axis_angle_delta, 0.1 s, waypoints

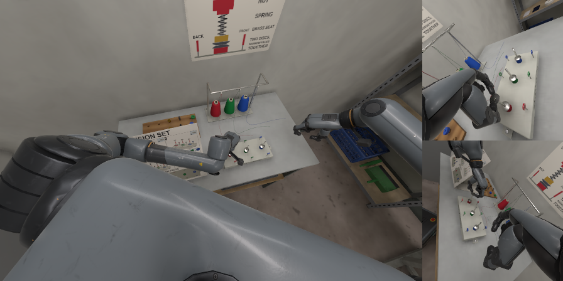R 531 -229 222, -1 0 -100, 15 99 -1, 19, tips 17 22 107, 26 71 109, 6 44 75, -13 40 66. L 419 42 105, 1 -1 -100, -99 16 -1, 8, tips 17 -28 108, 25 -62 110, 6 -44 67, -13 -41 60. Base. Head 22 62. Camera 110 24 740, 44 17 -88, 37 -93 0

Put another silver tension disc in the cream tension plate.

right position: 0.0 0.0 0.1; rotation: 0.79 -0.32 -0.53 0.4; gripper: 2.0; thumb: 0.0 -0.1 0.0; index: 0.0 0.0 0.0; middle: 0.0 0.0 0.0; ring: 0.0 0.0 0.0
left position: 0.0 0.1 -0.2; gripper: 0.0; thumb: 0.1 -0.3 -0.2; index: 0.0 0.5 -0.2; middle: 0.0 0.0 0.0; ring: 0.0 0.0 0.0
base: 0.0 0.0 0.0
